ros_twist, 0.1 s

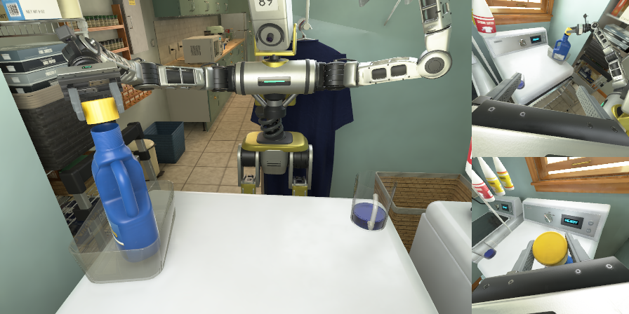R 689 -302 1308, 73 56 -39, 61 -79 0, 57. L 272 285 1463, 62 -63 -47, -71 -70 0, 110. Camera 1144 30 1453, -87 -16 -46, -15 99 -5

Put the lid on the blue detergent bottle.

right_twist: {linear: {x: -0.001, y: -0.003, z: -0.026}, angular: {x: 0.00, y: 0.00, z: 0.00}}
right_gripper: {position: 0.047}
left_twist: {linear: {x: 0.000, y: 0.000, z: 0.000}, angular: {x: 0.00, y: 0.00, z: 0.00}}
left_gripper: {position: 0.110}
